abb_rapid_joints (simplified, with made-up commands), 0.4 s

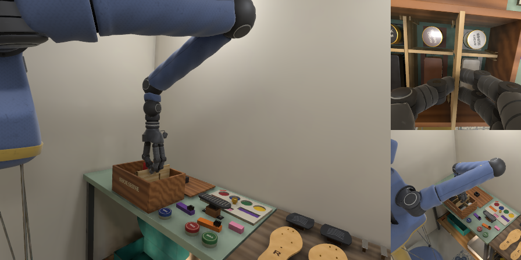R joints 107 30 -124 127 -65 -3 -83, 575 -148 140, 0 -8 -100, -9 -99 8, 0, tips 0 -11 175, 15 11 177, -15 11 177. Torso joints 778. Base. Camera -38 -796 421, 81 57 -11, 58 -81 7
MoveAbsJ [106.9,29.9,-124.4,126.7,-65.4,-3.1,-83.2], v10, fine, tool0;
g_MoveTo 0.0;
Set_thumb [0.0,-11.2,175.5];
Set_index [15.2,11.3,177.0];
Set_middle [-15.2,11.1,177.3];
Set_torso [777.6];
Set_base [0.0,0.0,0.0];

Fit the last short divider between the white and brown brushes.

MoveAbsJ [106.3,29.7,-124.5,126.4,-65.3,-3.6,-83.2], v20, fine, tool0;
Set_thumb [0.0,9.2,164.0];
Set_index [15.2,-5.6,169.0];
Set_middle [-15.2,-6.6,169.5];
